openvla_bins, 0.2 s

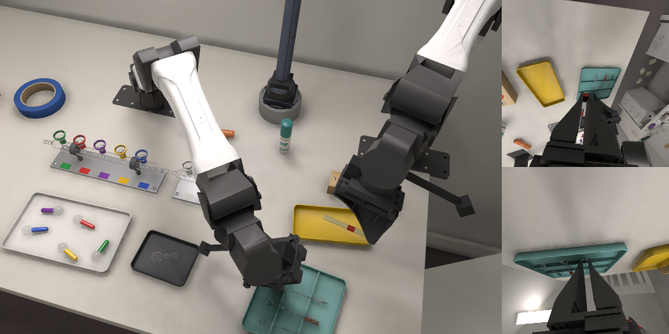R 46 211 780, 58 59 55, 24 -78 58, 10. L 201 113 709, -29 75 59, -38 48 -79, 9. Camera 776, 0 -58 -81

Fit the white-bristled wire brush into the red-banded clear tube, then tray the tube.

124 122 121 129 126 128 1 128 128 128 128 128 128 22
